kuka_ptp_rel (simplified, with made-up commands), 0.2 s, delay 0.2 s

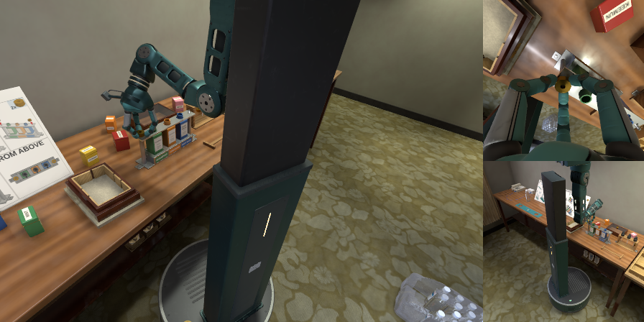R joints -22 -1 108 42 -106 96, 317 171 140, 1 1 -100, 47 -88 -1, 22, tips 0 -21 152, 16 9 152, -17 10 152. Torso joints 837. Base. Camera -463 367 634, 61 -51 -61, -57 -82 12

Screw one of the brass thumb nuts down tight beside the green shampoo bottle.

PTP_REL {A1 -1.46, A2 -4.50, A3 4.59, A4 -5.47, A5 14.41, A6 18.10}
GRIP(7.5)
